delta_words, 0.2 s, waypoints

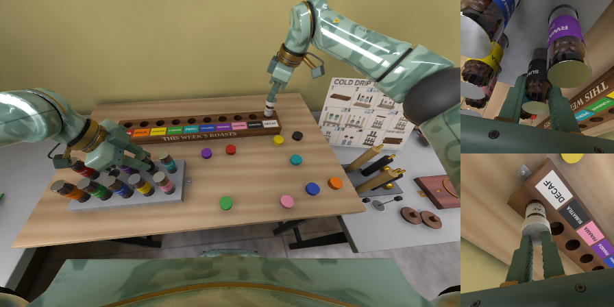R 141 325 459, -16 98 9, -41 2 -91, 13. L -237 364 223, 41 90 12, -27 -1 96, 29. Base. Head 0 56. Camera 453, 0 83 56, 100 0 0

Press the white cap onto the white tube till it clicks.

R down 15 tipnear 1 L right 1 away 1 tipaway 0 close 10 B500500500
